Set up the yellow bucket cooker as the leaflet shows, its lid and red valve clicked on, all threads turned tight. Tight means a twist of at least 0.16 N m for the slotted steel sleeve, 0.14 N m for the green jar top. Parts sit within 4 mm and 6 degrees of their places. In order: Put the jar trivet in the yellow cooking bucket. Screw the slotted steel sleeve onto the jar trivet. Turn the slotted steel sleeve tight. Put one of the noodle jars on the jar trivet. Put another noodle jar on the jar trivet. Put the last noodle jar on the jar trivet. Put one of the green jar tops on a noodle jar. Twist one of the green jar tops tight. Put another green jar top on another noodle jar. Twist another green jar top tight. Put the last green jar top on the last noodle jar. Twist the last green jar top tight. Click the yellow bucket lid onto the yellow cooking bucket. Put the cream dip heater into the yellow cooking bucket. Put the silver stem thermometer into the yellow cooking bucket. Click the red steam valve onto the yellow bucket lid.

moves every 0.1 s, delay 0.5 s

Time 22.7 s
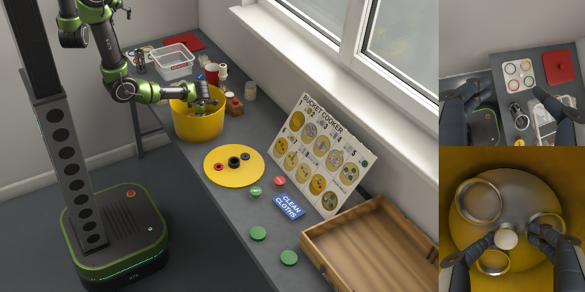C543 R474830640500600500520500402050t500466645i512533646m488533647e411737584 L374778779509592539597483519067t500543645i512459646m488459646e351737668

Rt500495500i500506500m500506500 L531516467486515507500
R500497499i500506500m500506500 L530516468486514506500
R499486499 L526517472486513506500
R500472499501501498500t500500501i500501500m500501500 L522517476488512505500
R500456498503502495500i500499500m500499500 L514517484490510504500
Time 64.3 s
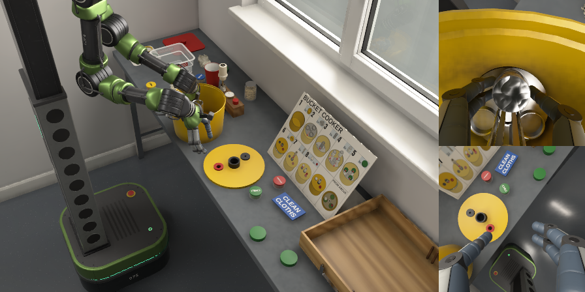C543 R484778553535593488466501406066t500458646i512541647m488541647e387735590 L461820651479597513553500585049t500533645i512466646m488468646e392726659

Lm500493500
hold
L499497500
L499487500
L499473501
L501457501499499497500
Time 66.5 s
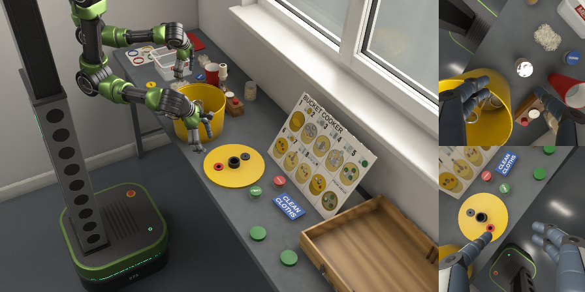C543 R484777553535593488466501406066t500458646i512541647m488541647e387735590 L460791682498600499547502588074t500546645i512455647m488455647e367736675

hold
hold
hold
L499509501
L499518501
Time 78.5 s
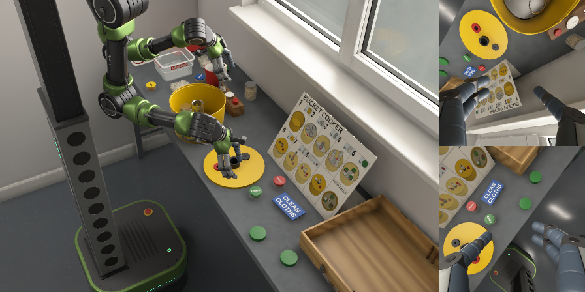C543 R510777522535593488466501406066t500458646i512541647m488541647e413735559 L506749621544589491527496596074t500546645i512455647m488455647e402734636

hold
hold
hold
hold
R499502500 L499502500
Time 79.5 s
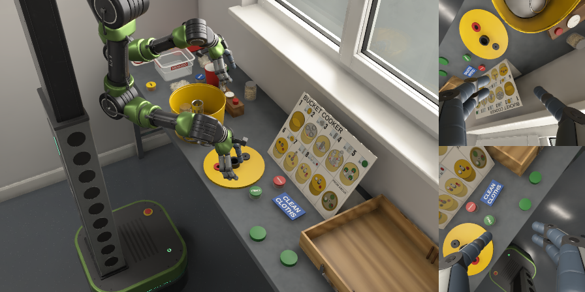C543 R511778521535593488465501406066t500458646i512541647m488541647e414735559 L507750620544590492527496596074t500546645i512455647m488455647e403733635

R499529500e500525500 L498529500e498526501
R498527500e500525500 L498526500e499526500
R498525500e500526500 L498525500e500526500
R498525500e500526500 L498525500e500526500
R499524500e500526500 L499524500e501526500
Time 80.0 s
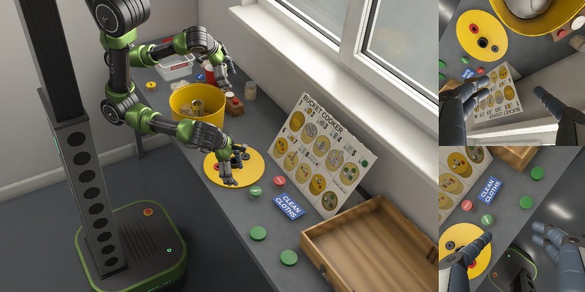C543 R511786521535593488465501406066t500458646i512541647m488541647e414742559 L507758620544590492527496596074t500546645i512455647m488455647e403740636

R499524500e500526500 L499524501e501526500
R499524500e500526500 L499524501e501526500
R499524501e500526500 L498525500e500526500
R499525501e500526500 L498526500e500526500
R499525500e500526500 L498525500e500526500
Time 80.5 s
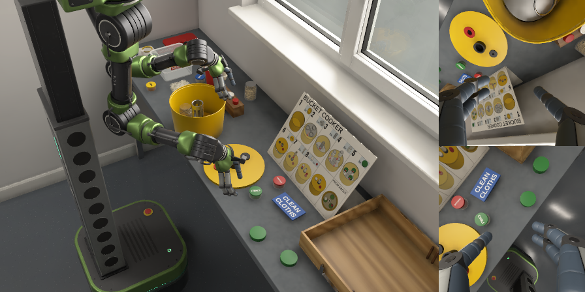C543 R510798521535593488465501406066t500458646i512541647m488541647e414753559 L507770620544590492527496596074t500546645i512455647m488455647e402751636

R498526500e500526500 L499525501e500526500
R499525500e500526500 L499525501e501526500
R499524500e500526500 L499525500e501526500
R499521500e500526500 L499522500e501525499
R499516500e501524500 L499517500e503523499
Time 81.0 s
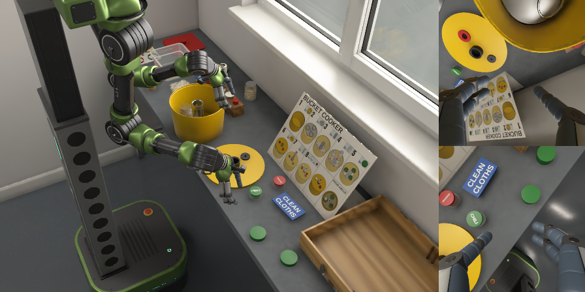C543 R511809521535593488465501406066t500458646i512541647m488541647e414765559 L507782620544590492527496596074t500546645i512455647m488455647e402763636

R499510500e500516500 Le502515499
hold
hold
hold
L503503508497492500500
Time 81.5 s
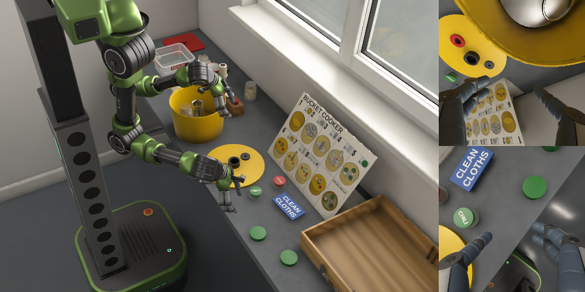C543 R510820521535593488465501406066t500458646i512541647m488541647e414776559 L507792620544590492527496596074t500546645i512455647m488455647e402774636

L509505516493483499500
L517507526489474498500
L522508531487468496500
L525510535485465495500
L526510536484464494500
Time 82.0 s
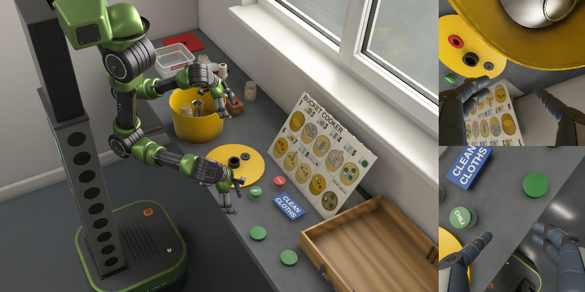C543 R511822521535593488465501406066t500458646i512541647m488541647e414780559 L507794620544590492527496596074t500546645i512455647m488455647e403778635

R498499501 L525511537483464493500
L524512537482464493500
L523512535481465493500
L521512534480465493500
L519513533479466494500
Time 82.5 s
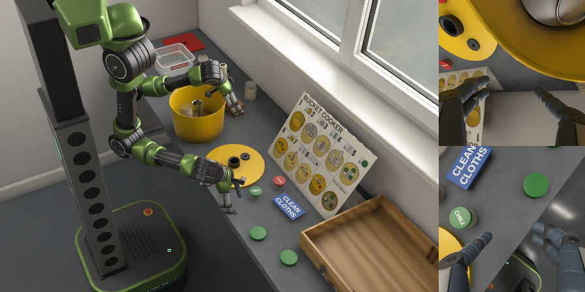C543 R511822521535593488465501406066t500458646i512541647m488541647e414780559 L516798632550586496485514598074t500546645i512455647m488455647e410776636

L517512532479466495500
L514512531478467496500
L512510529477467496500
L509509529477467497500
L507507528477467498500
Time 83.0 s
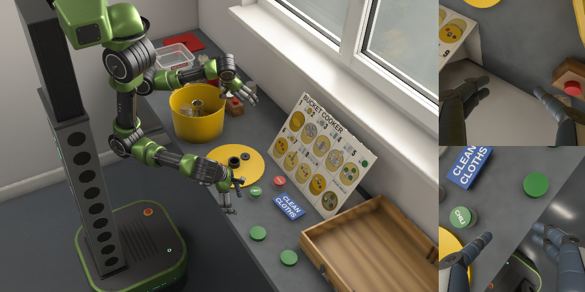C543 R510822521535593488465501406066t500458646i512541647m488541647e414780559 L527803647559580501442542569074t500546645i512455647m488455647e420772641

L505505528477467499500
L504504527477467500500
L502502527477467501500
L500500526478466503500
L498498526478466504500
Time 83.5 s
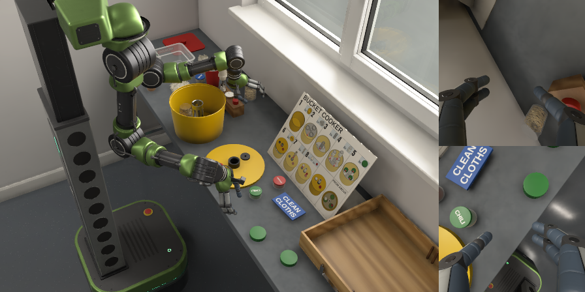C543 R510822521535593488465501406066t500458646i512541647m488541647e414780559 L534808660562578505422561516074t500546645i512455647m488455647e427768648

L496496526479466504500
L495496526480466505500
L494495526481465505500
L493495526482465506500
L492496526482464506500
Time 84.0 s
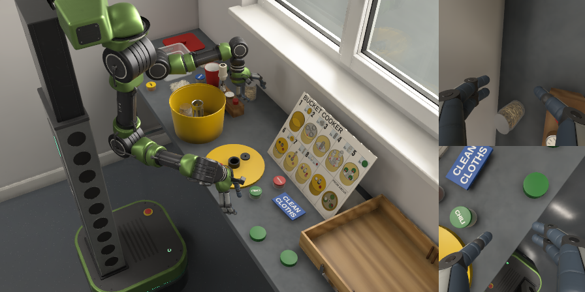C543 R510822521535593488465501406066t500458646i512541647m488541647e414780559 L536810672557582509428554456074t500546645i512455647m488455647e432764656

L492496525484464506500
L491497523485463506500
L492499521486463506500
L493501518487462506500
L495503515488463505500
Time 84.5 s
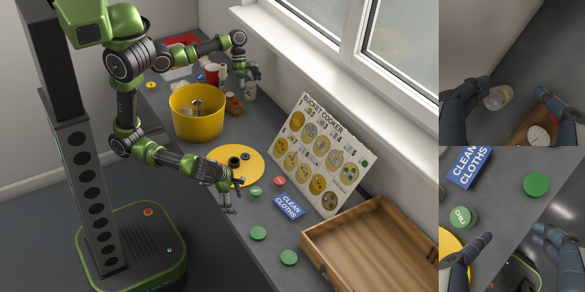C543 R510822521535593488465501406066t500458646i512541647m488541647e414780559 L534808683544589510461530413074t500546645i512455647m488455647e434760664

L497505511490465505500
L499506507493472503500
L500507504496480502500
L500505501498489501500
hold
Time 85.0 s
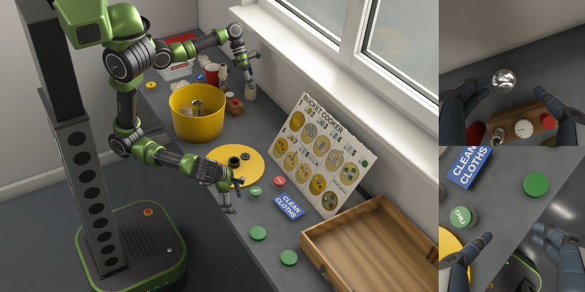C543 R510822521535593488465501406066t500458646i512541647m488541647e414780559 L531808693529595511514507401074t500546645i512455647m488455647e433760669

L499500500
hold
hold
hold
hold
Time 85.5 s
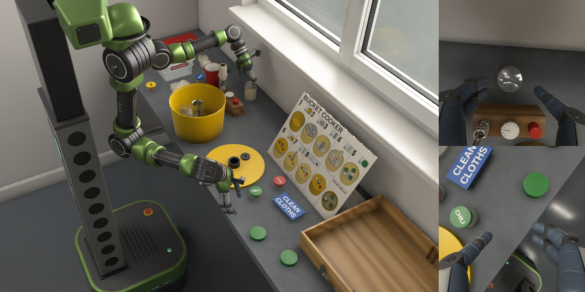C543 R510822521535593488465501406066t500458646i512541647m488541647e414780559 L531811695521597511546500411074t500546645i512455647m488455647e432760670

hold
L500498499
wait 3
L499508501
L500517503500499500500
L501525504
L502527504
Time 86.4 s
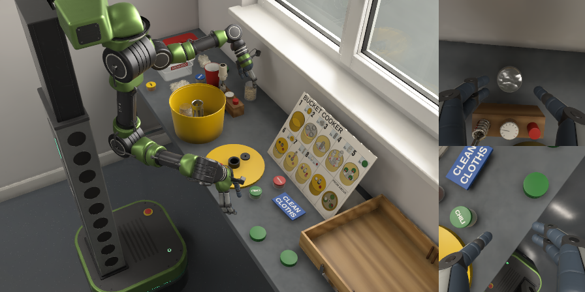C543 R510822521535593488465501406066t500458646i512541647m488541647e414780559 L531811695521597511546500411074t500546645i512455647m488455647e432760669

L502524503
L502518502
L501510501
hold
hold
hold
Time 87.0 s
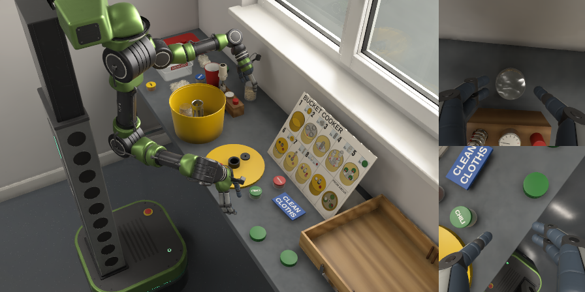C543 R510822521535593488465501406066t500458646i512541647m488541647e414780559 L532818696521597511547500412074t500546645i512455647m488455647e433759670

Lt500495500i500504500m500504500
Lt500487500i500512500m500512500
Li500512500m500512500
Lt500489500i500512500m500512500
Lt500497500i500502500m500502500
Lt500494499i500505499m500504499
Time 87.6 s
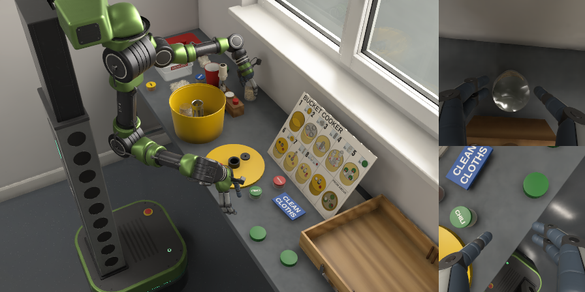C543 R510822521535593488465501406066t500458646i512541647m488541647e414780559 L532823697521597511547500412074t500546645i512455647m488455647e434758671

Lt500488497i500508498m500507498
Lt500487497i500510498m500509498
L499497500t500486497i500512498m500510498
L499486499
L497473496500499500500
L492460486
L486453475500498500500
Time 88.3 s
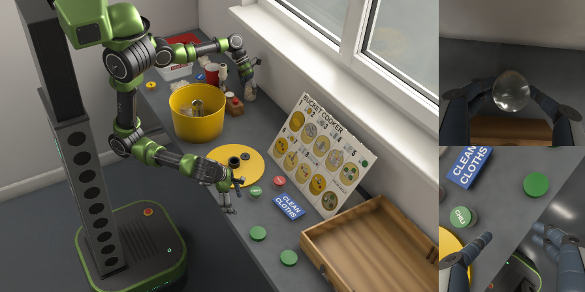C543 R510822521535593488465501406066t500458646i512541647m488541647e414780559 L532823697521597511547500412049t500533645i512466647m488467646e434758671

L479452465
L475452459500498501500
L470454458500498501500
L468454458500497501500
L465455459
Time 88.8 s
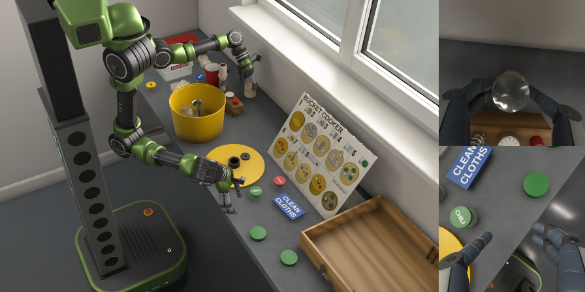C543 R510822521535593488465501406066t500458646i512541647m488541647e414780559 L532816696521597511547500412048t500532645i512466646m488467646e432760669

L463456460500497500500
L460458461
L458461462500497500500
L456470462499497501500
L456481462499497501500
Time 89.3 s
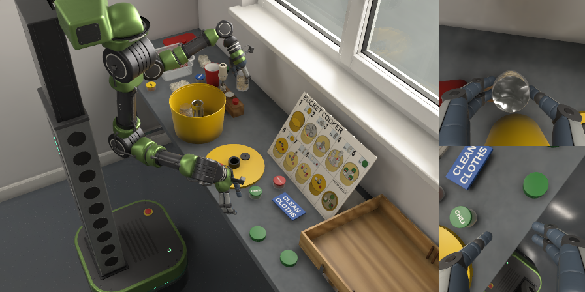C543 R510822521535593488465501406066t500458646i512541647m488541647e414780559 L521795679520597513550501413048t500532645i512466646m488467646e423769661

L458497464499497501500
L461512467
L469527474500497500500
L478537482
L488549490500498500500
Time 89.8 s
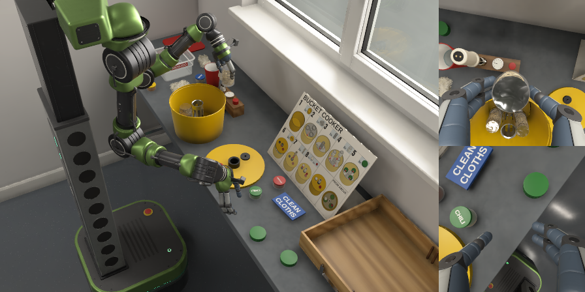C543 R510822521535593488465501406066t500458646i512541647m488541647e414780559 L503778662520597514554501416048t500532645i512466646m488467646e414774654

L494558496
L497563499
L498560500
L498549500
L498536500
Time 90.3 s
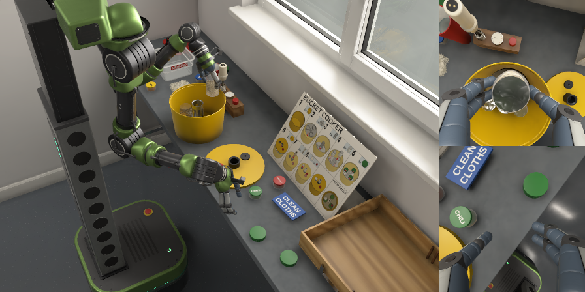C543 R510822521535593488465501406066t500458646i512541647m488541647e414780559 L488784650519597514557501418048t500532645i512466646m488467646e398780648

L499520500
L499509500
hold
hold
hold
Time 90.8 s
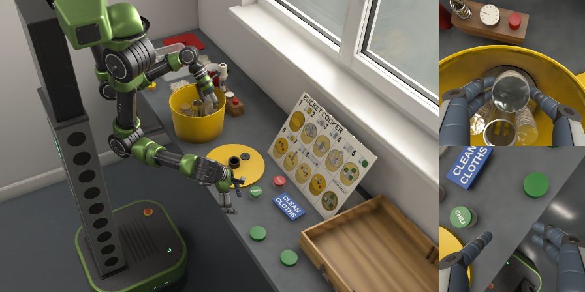C543 R510822521535593488465501406066t500458646i512541647m488541647e414780559 L487809649518597514558501418048t500532645i512466646m488467646e385782646

L499504500
L499510500499500500500
L499514500
L499513500
L499508500
hold
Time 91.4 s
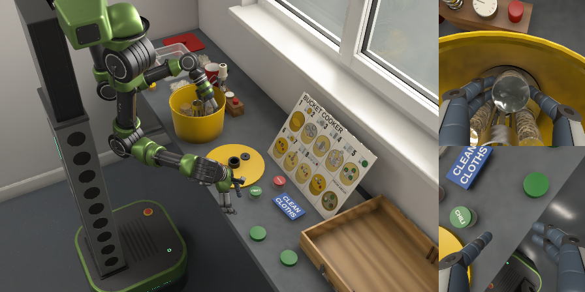C543 R510822521535593488465501406066t500458646i512541647m488541647e414780559 L487815649519597514558501418048t500532645i512466646m488467646e383782646

L499500500
hold
hold
Lt500494499i500506499m500505499
Lt500499500i500501500m500501500
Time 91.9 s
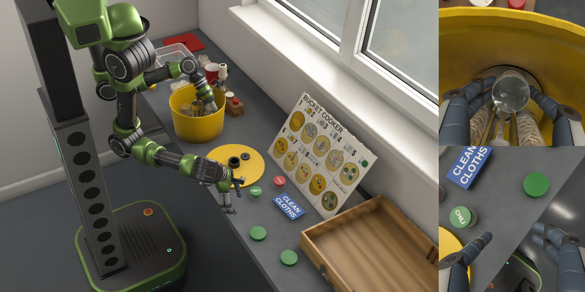C543 R510822521535593488465501406066t500458646i512541647m488541647e414780559 L487819649519597513558500418048t500532645i512466646m488467646e382782646

Lt500501500i500498500m500498500
Lt500502500i500497500m500497500
Lt500503500i500496500m500496500
Lt500509500i500492500m500492500
Lt500512500i500491500m500490500
hold
Li500496500m500495500
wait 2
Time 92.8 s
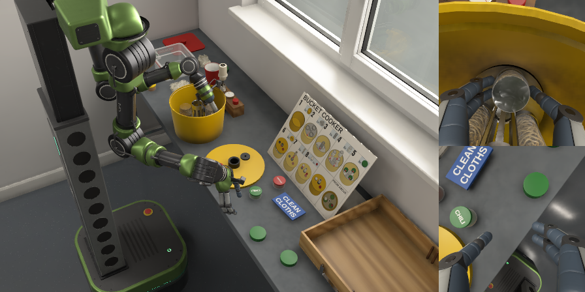C543 R510822521535593488465501406066t500458646i512541647m488541647e414780559 L487820649519597513558500418054t500535645i512463646m488464646e382782646

hold
L499492500
L499478500
L499461500503504498500
L498447501507510495500
L497442504513518491500
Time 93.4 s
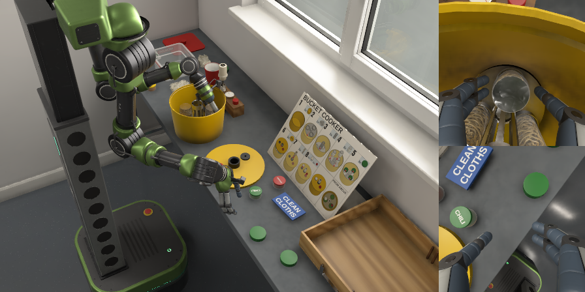C543 R510822521535593488465501406066t500458646i512541647m488541647e414780559 L487820649519597513558500418075t500546645i512455647m488454646e382782646

L497443510517524487500
L498451517520528486500
L498460523522530486500
L499469527524531488500
L500477531526530489500
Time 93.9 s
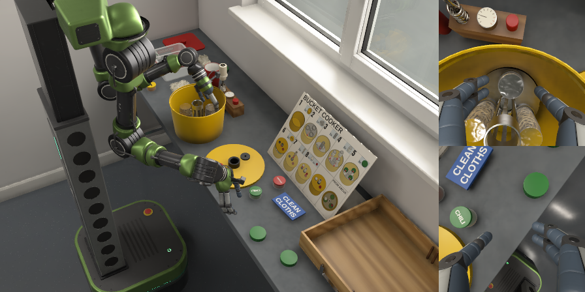C543 R510822521535593488465501406066t500458646i512541647m488541647e414780559 L487806649524596517552502415075t500546645i512455647m488454646e384782646

L502483535528529491500
L503489538529528493500
L503493541531527496500
L504498542532526499500
L504501543533525502500
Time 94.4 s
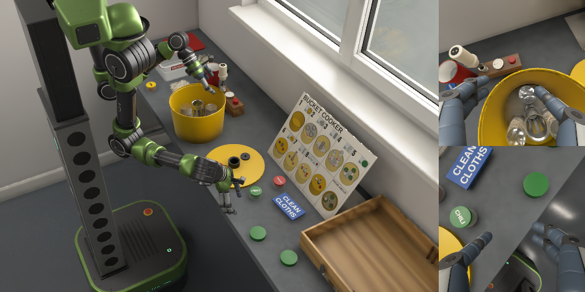C543 R510822521535593488465501406066t500458646i512541647m488541647e414780559 L488787658552581528514524404075t500546645i512455647m488454646e383782646

L505504544533524504500
L505506545533523507500
L505507545533522510500
L505508544532522514500
L505509543531522517500
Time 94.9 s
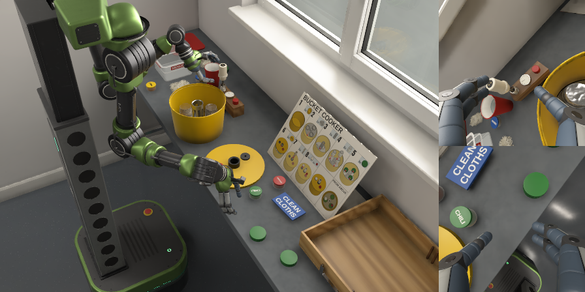C543 R510822521535593488465501406066t500458646i512541647m488541647e414780559 L490783676572561534481564425075t500546645i512455647m488454646e383782647

L505508541529522519500
L504508539527522522500
L504508537525522524500
L504508536523523525500
L505508535520524526500
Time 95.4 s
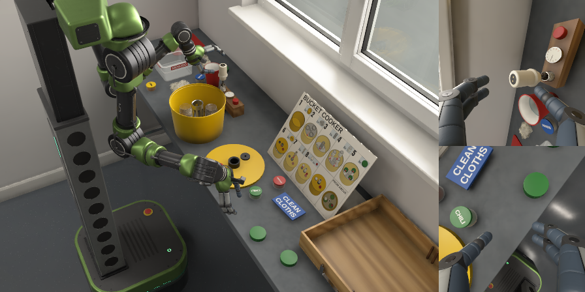C543 R510822521535593488465501406066t500458646i512541647m488541647e414780559 L493786696577554535452584475075t500546645i512455647m488454646e388781650

L504509534518525527500
L504509533517526527500
L503510532515527527500
L503511532513528526500
L503513533512529526500
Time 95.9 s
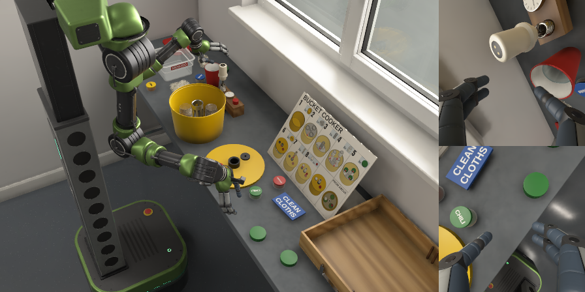C543 R510822521535593488465501406066t500458646i512541647m488541647e414780559 L496790713569565533428563527075t500546645i512455647m488454646e398779655

L503515534511531525500
L503517534509532523500
L503519534507533522500
L502521535506534521500
L502522534505536520500
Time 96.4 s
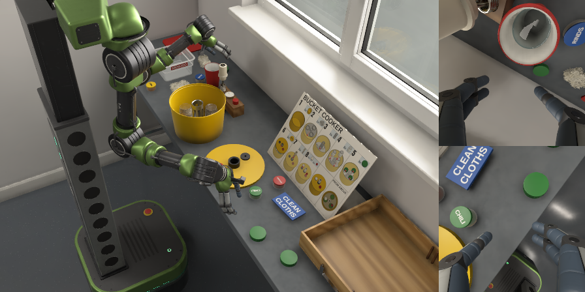C543 R510822521535593488465501406066t500458646i512541647m488541647e414780559 L498795727551582525430522568075t500546645i512455647m488454646e409775662

L502523533504536518500
L502524530502537517500
L502525526500537516500
L502525521499537515500
L502524516497536514500
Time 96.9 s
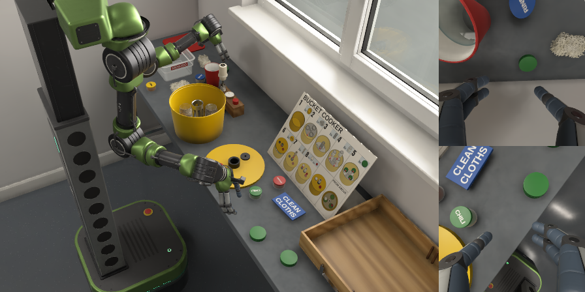C543 R510822521535593488465501406066t500458646i512541647m488541647e414780559 L499804742530594516470494595075t500546645i512455647m488454646e416770670

L501521511497531512500
L500517506497524509500
L499512503498515505500
hold
L499501500500503501500
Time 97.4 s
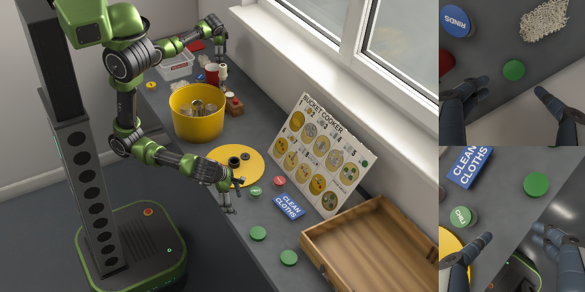C543 R510822521535593488465501406066t500458646i512541647m488541647e414780559 L501815754510599505527492596075t500546645i512455647m488454646e422763679

hold
hold
hold
hold
hold
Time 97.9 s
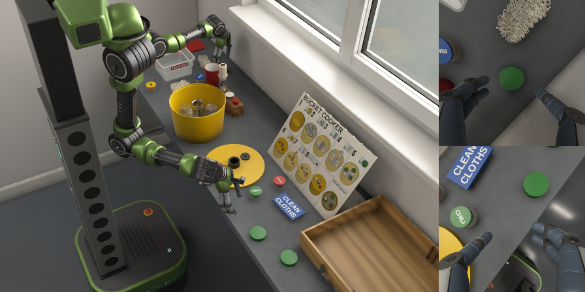C543 R510822521535593488465501406066t500458646i512541647m488541647e414780559 L501822756500600500553500585075t500546645i512455647m488454646e425758686

L499499498
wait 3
L501508500
L502518500
L502525500
L501527500
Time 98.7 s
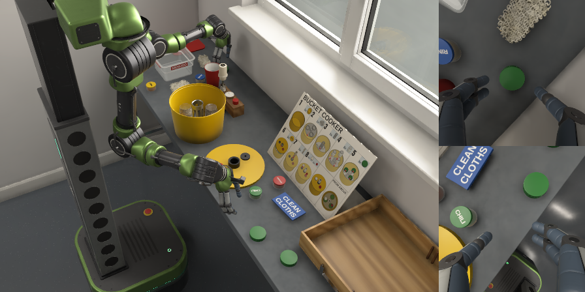C543 R510822521535593488465501406066t500458646i512541647m488541647e414780559 L501822756500600500553500585075t500546645i512455647m488454646e425758685

L500523500
L499518499
L499510499
hold
hold
hold
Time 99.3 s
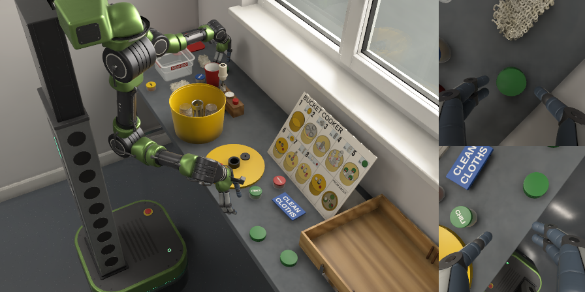C543 R510822521535593488465501406066t500458646i512541647m488541647e414780559 L502829756500600500553500585075t500546645i512455647m488454646e427756687

Lt500495500i500504500m500504500
Lt500487500i500512500m500512500
Lm500512500
Lt500489500i500512500m500512500
Lt500495500i500505500m500505500
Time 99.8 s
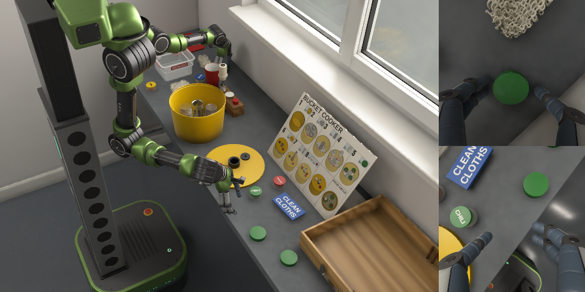C543 R510822521535593488465501406066t500458646i512541647m488541647e414780559 L502834756500600500553500585075t500546645i512454647m488454646e428754688

Lt500499500i500501500m500501500
Lt500492498i500506499m500506499
Lt500483496i500513498m500512498
L499498500t500478493i500518496m500517496
L498491499t500480494m500517496
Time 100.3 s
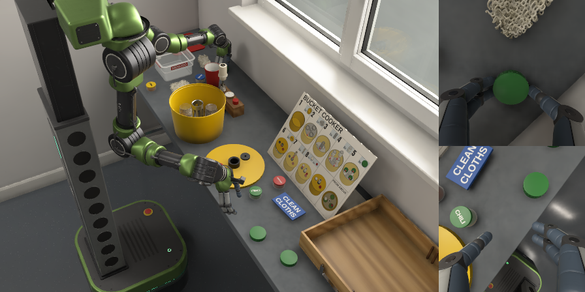C543 R510822521535593488465501406066t500458646i512541647m488541647e414780559 L501834756500600500553500585052t500534645i512465647m488465647e428754688

L496482498499500499500t500480494i500519496m500519496
L489477493t500480495
L479476486498501499500
L468478477
L460480470498501500500
L455484463
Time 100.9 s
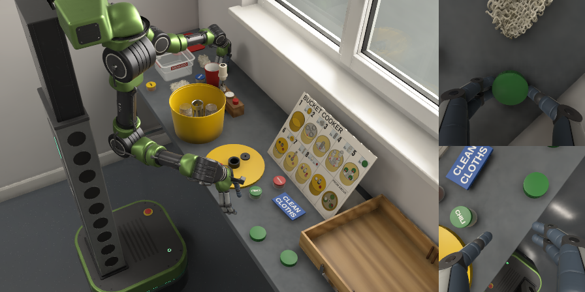C543 R510822521535593488465501406066t500458646i512541647m488541647e414780559 L501833756500600500553500585049t500531644i512465646m488466646e428755688

L452487458499500501500
L453491454500499502500
L456494450501497502500
L461497446501495502500
L465500443502494502500
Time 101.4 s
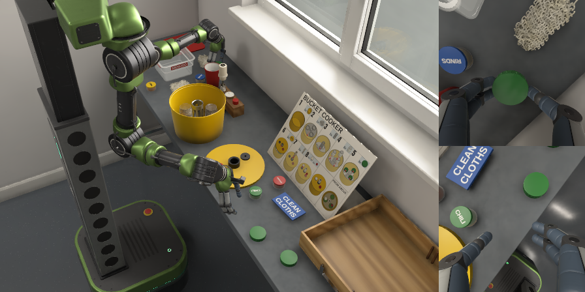C543 R510822521535593488465501406066t500458646i512541647m488541647e414780559 L492824750501600498554501584049t500531644i512465646m488466646e417766679

L472503440502493502500
L479506439501493501500
L489509439500493499500
L497512442499494498500
L502513453499495499500
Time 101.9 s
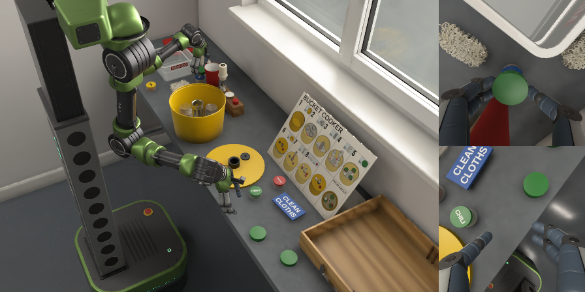C543 R510822521535593488465501406066t500458646i512541647m488541647e414780559 L472820730500600499552501586049t500531644i512465646m488466646e397778662

L504512466
L503508481
hold
hold
L499500499499500500500
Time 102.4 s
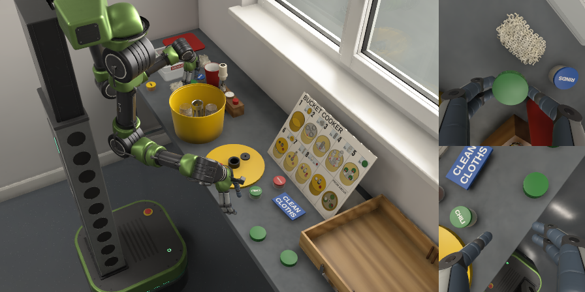C543 R510822521535593488465501406066t500458646i512541647m488541647e414780559 L464823704500600501543499590049t500531644i512465646m488466646e382782647

hold
L499499500
hold
R499495499e500496500 L499495500e500496500
R499488499e500489500 L499487500e500489500
